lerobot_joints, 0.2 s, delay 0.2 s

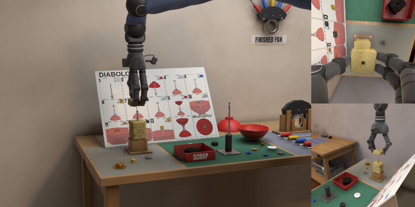R joints 110 5 -121 64 -72 30 1, 949 7 208, 1 -1 -100, -84 55 -1, 52, tips 0 -37 177, 15 37 178, -15 37 178. Torso joints 672. Camera -180 1271 487, 62 -76 -17, -77 -63 -1
{"j1.pos": 110.1, "j2.pos": 5.3, "j3.pos": -121.3, "j4.pos": 64.4, "j5.pos": -72.2, "j6.pos": 29.6, "j7.pos": 1.5, "grip.pos": 34, "thumb_x.pos": 0.0, "thumb_y.pos": -37.4, "thumb_z.pos": 176.6, "index_x.pos": 15.2, "index_y.pos": 36.8, "index_z.pos": 178.0, "middle_x.pos": -15.2, "middle_y.pos": 36.5, "middle_z.pos": 178.2, "t1.pos": 672.2}

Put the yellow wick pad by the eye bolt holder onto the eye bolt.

{"j1.pos": 109.2, "j2.pos": 5.9, "j3.pos": -121.9, "j4.pos": 64.9, "j5.pos": -71.2, "j6.pos": 29.0, "j7.pos": -0.6, "grip.pos": 24, "thumb_x.pos": 0.0, "thumb_y.pos": -29.3, "thumb_z.pos": 175.1, "index_x.pos": 15.2, "index_y.pos": 30.8, "index_z.pos": 177.1, "middle_x.pos": -15.2, "middle_y.pos": 29.8, "middle_z.pos": 177.1, "t1.pos": 672.2}
